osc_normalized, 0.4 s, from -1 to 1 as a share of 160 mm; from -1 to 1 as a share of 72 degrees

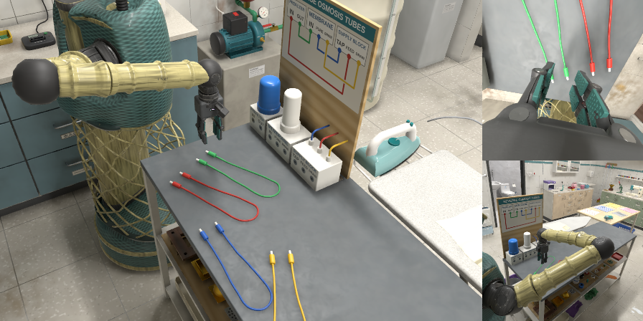R 554 -148 149, -1 0 -100, -49 -87 1, 40. Camera 1343 -1105 1122, -43 62 -66, 82 57 1

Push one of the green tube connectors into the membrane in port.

[-0.045, -0.029, -0.295, -0.002, -0.001, 0.300, 0.29]
